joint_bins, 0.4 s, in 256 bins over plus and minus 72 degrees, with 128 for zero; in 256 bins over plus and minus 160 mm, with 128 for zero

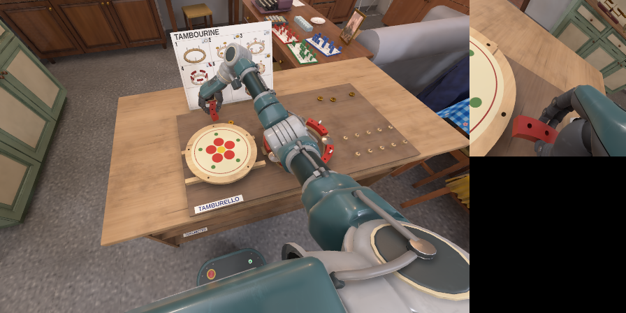R joints 59 12 -24 49 62 -91 -68, 672 -77 79, 0 0 -100, 13 99 0, 18, tips 15 29 124, 24 62 126, 6 63 125, -10 40 60, -21 39 54. Torso joints 674. Base. Camera 122 -20 581, 52 -14 -84, -27 -96 0

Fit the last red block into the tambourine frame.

106 148 142 171 119 132 176 10 128 128 128 128 128 128 128 128 128 128 129 127 128 128 127 128 128 128 128
